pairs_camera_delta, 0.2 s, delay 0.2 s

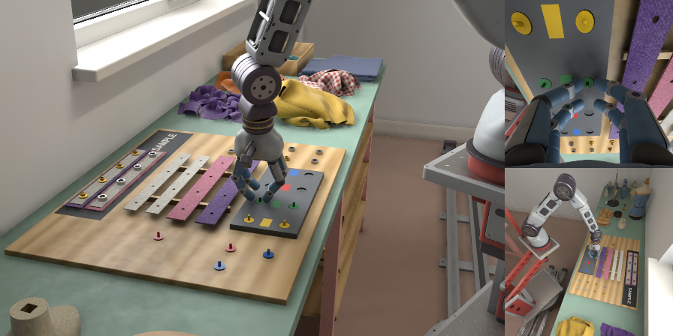R 18 45 1217, 4 82 57, -96 -12 25, 15, tips 18 -15 146, 18 16 146, -18 15 146, -18 -15 147. Base. Camera 581, 0 -91 -41

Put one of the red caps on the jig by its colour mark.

position x=-5 y=-5 z=-21 rotation rx=-2.3 ry=-0.2 rz=+0.5 grip=+1 thumb thumb_x=+0 thumb_y=+0 thumb_z=+0 index index_x=+0 index_y=-1 index_z=+0 middle middle_x=+0 middle_y=+0 middle_z=+0 ring ring_x=+0 ring_y=+0 ring_z=+0 | base forward=+0 left=+0 turn_left=+0.0
